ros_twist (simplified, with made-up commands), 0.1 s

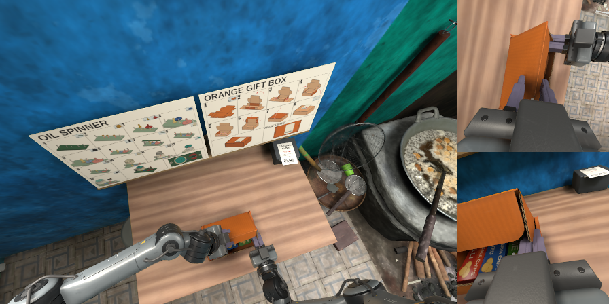R 236 -125 938, 95 8 -30, 7 -100 -4, 6. L 234 -12 1018, 4 -44 -90, -100 -8 0, 31. Base. Head -12 66. Camera 218 -12 1843, 40 -8 -91, -21 -98 0

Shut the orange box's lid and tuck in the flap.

right_twist: {linear: {x: 0.000, y: 0.000, z: 0.000}, angular: {x: 0.00, y: 0.00, z: 0.00}}
right_gripper: {position: 0.000}
left_twist: {linear: {x: 0.017, y: 0.002, z: -0.012}, angular: {x: 0.04, y: -0.66, z: -0.01}}
left_gripper: {position: 0.023}
cmd_vel: {linear: {x: 0.000, y: 0.000}, angular: {z: 0.00}}
head: {pan: 0.00, tilt: 0.00}
